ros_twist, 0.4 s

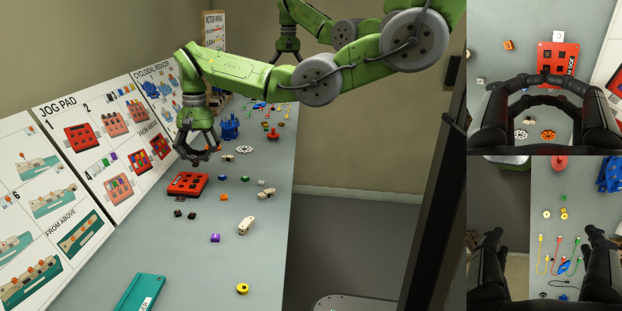R 377 -514 205, 0 0 -100, 99 12 0, 126, tips 18 -74 147, 18 74 147, -18 74 147, -18 -74 147. L 570 50 79, -1 1 -100, 100 3 -1, 0, tips 19 9 131, 18 -8 131, -18 -6 130, -18 6 130. Base. Camera 313 840 445, 18 -90 -40, -98 -20 -1

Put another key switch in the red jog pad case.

right_twist: {linear: {x: 0.000, y: 0.000, z: 0.000}, angular: {x: 0.00, y: 0.00, z: 0.00}}
right_gripper: {position: 0.126}
right_thumb: {thumb_x: 0.000, thumb_y: 0.000, thumb_z: 0.000}
right_index: {index_x: 0.000, index_y: 0.000, index_z: 0.000}
right_middle: {middle_x: 0.000, middle_y: 0.000, middle_z: 0.000}
right_ring: {ring_x: 0.000, ring_y: 0.000, ring_z: 0.000}
left_twist: {linear: {x: 0.008, y: -0.016, z: 0.000}, angular: {x: 0.00, y: 0.00, z: -0.03}}
left_gripper: {position: 0.000}
left_thumb: {thumb_x: 0.000, thumb_y: 0.000, thumb_z: 0.000}
left_index: {index_x: 0.000, index_y: 0.000, index_z: 0.000}
left_middle: {middle_x: 0.000, middle_y: 0.000, middle_z: 0.000}
left_ring: {ring_x: 0.000, ring_y: 0.000, ring_z: 0.000}
cmd_vel: {linear: {x: 0.000, y: 0.000}, angular: {z: 0.000}}
